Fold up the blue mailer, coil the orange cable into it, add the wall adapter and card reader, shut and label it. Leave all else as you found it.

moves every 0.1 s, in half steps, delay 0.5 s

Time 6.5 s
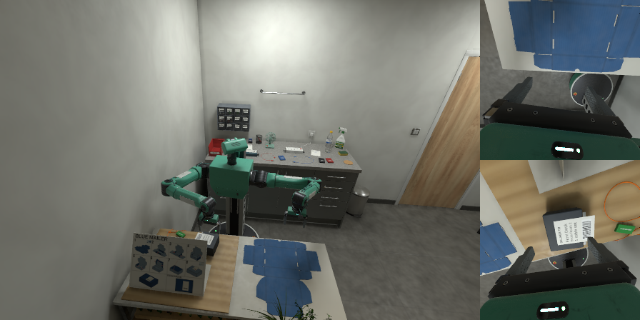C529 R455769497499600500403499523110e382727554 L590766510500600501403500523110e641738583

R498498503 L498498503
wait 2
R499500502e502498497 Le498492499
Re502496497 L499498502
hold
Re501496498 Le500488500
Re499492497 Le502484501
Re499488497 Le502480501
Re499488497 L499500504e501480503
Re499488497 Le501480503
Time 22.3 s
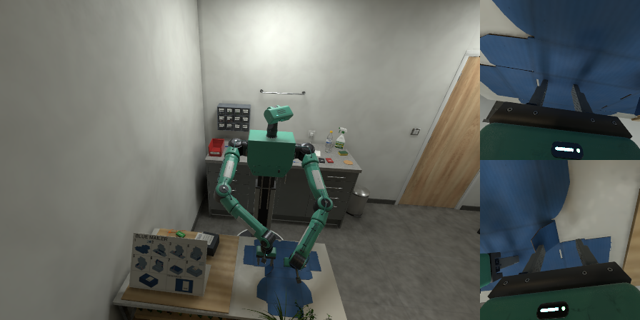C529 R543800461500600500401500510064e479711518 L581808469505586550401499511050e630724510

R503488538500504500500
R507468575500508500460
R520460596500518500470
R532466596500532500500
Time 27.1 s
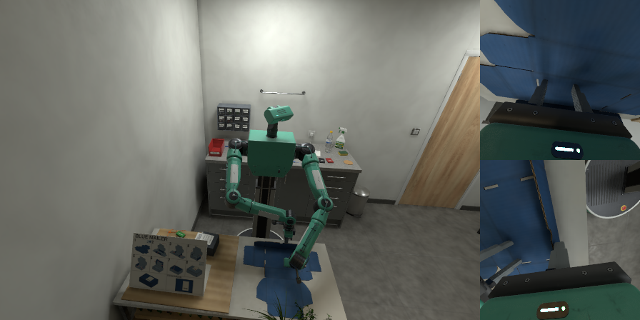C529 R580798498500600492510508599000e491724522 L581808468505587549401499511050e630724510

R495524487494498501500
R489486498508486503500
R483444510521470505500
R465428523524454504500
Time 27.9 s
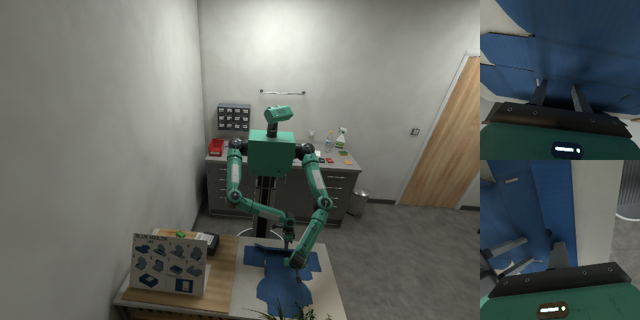C529 R578798492499598482500518598000e491721521 L581808468505587549401499510050e629724510

R416494549509414504500
R416498549507416504500
R416502549505416503500
R416514549503420502500
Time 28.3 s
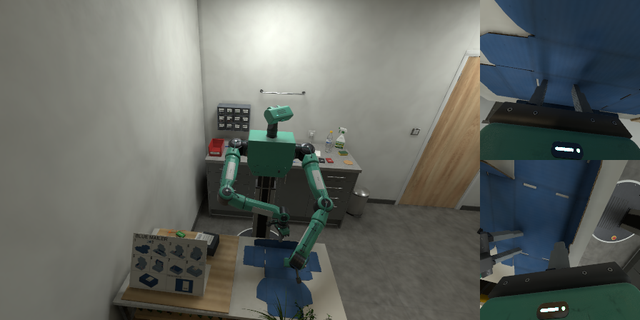C529 R565790500501600493453506588000e476713519 L581808468505587549401499510050e630724510

R420530543503428502500
R447556522502452501500
R474570499502478501500
R484548477
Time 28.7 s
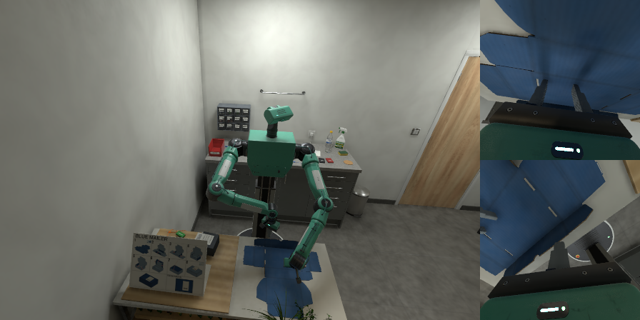C529 R548789510501600498411501546000e460706521 L581808468505587549401499510050e630724510

R481510461500498500500
R481488453
R490486454
R502486451
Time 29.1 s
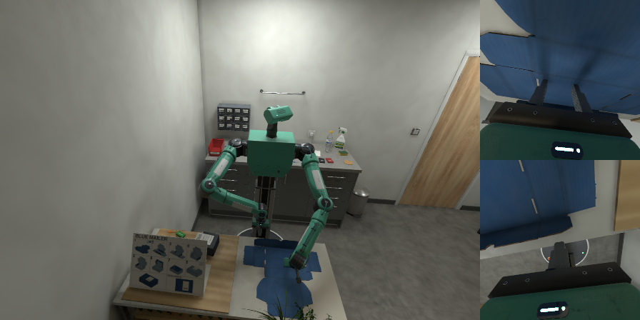C529 R536800515500600500401500511000e452707525 L581808468505587549401500510050e630724510

R514486447
R530488448
R543490454
R552494465
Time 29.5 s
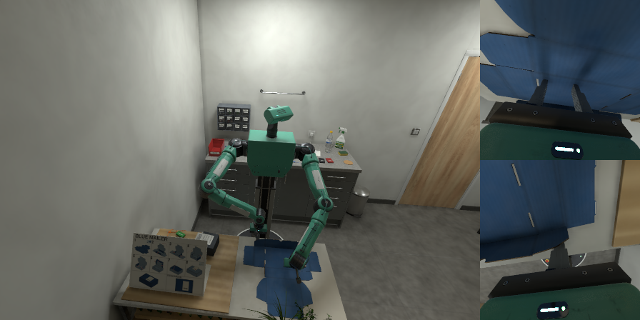C529 R533800506500600500400500510000e451706525 L581808468505587549401500510050e630724510

R556498478
R558504493
R557506505
R554510517
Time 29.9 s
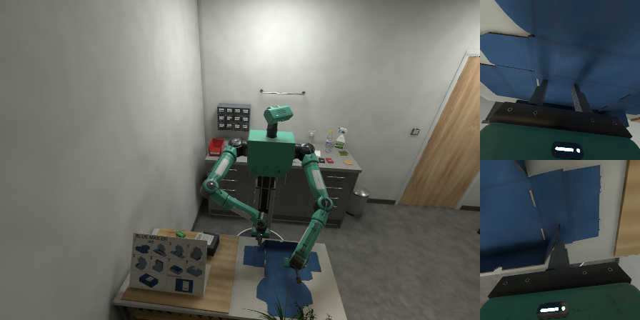C529 R538798496500600500401500510000e458705522 L581808468505587549401500510050e630724510

R547510527
R535510531
R524508528
R514506522
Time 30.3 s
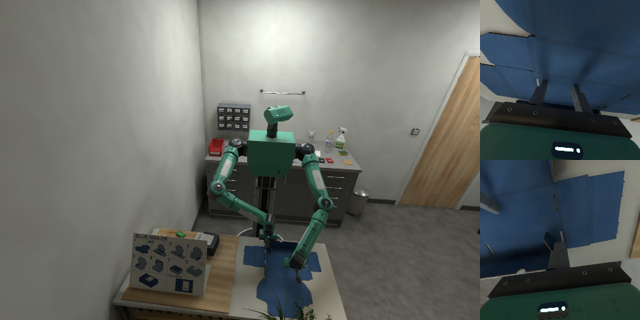C529 R550798493500600500400500510000e469707519 L581808468505587549401499510050e630724510

R506504516
R502502508
hold
hold
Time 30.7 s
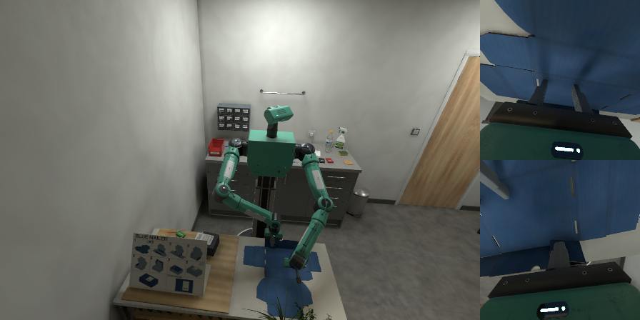C529 R558800499500600500401500510000e474709518 L581808468505587549401499510050e630724510

hold
hold
hold
R498502499
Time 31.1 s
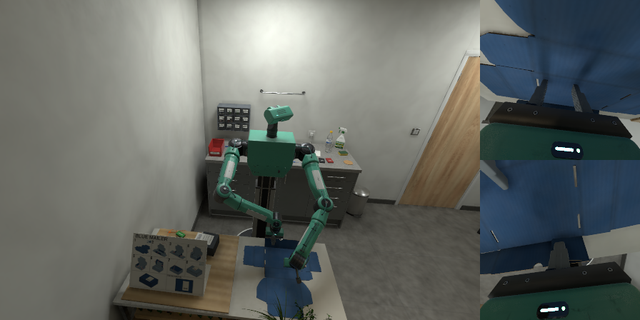C529 R559801501500600500400500510000e475710519 L581808468505587549401499510050e630724510

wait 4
R496498466 L513488516488500499460
R493496432500500500540 L528456523478500500460e605472508
R492502420500502500540 L545438537472500503462
R494512431500500500540 L550438555471500504500
R489526444500500500529 L554452570473500504500
R487534455 L554458573476500503500
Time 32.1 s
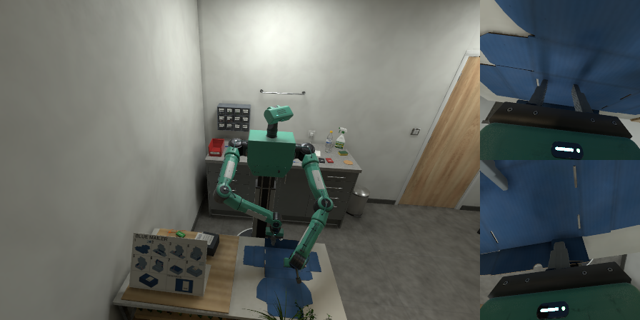C529 R558801500500600500400500510000e475710519 L581808468505587549401500510049e633724511

R487536472 L555464576477500502500
R493530488 L555466576477500502500
R497524501 L551476582479500503500e586472558
R498518503 L544486588479500503500
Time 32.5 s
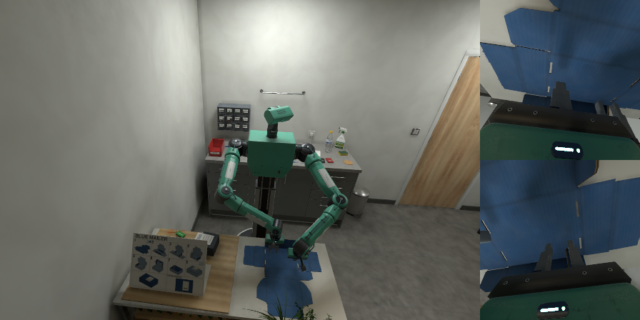C529 R557804483500600501401500510050e479711518 L592796479503596528401500511000e662717517

R498520503 L533508583482500502500
L523530576486500503500
L512556547492500502500
L503572514
